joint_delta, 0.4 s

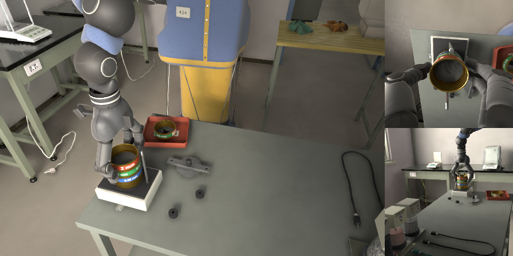R joints 119 9 -128 79 -63 35 -18, 895 -11 108, -1 1 -100, -100 5 1, 76, tips 0 -50 177, 15 48 178, -15 49 178. Torso joints 458. Base. Camera 1289 267 580, -75 -19 -63, -24 97 -1

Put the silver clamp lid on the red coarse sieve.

R526495497498492527497510t500495500i500506500m500504500 B500500500
